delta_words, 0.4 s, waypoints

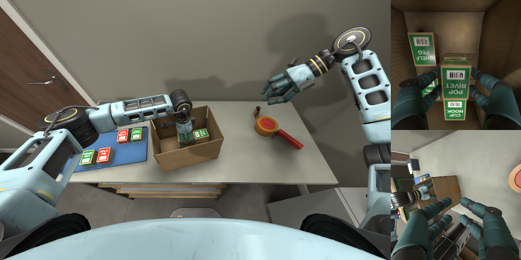R 272 333 383, -62 79 1, 79 62 -1, 14, tips 19 -15 131, 19 15 131, -19 15 131, -19 -15 131. L -50 534 334, 0 100 0, -27 0 96, 45, tips 19 30 131, 19 -31 131, -19 -31 131, -19 30 131. Base. Head 0 55. Camera 616, 0 82 57, 100 0 0

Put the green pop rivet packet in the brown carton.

R right 0 tipaway 0 open 1t500500500i500500500m500500500r500500500 L down 13 near 1 tipaway 0 open 2t500502500i500498500m500498500r500502500 B500500500
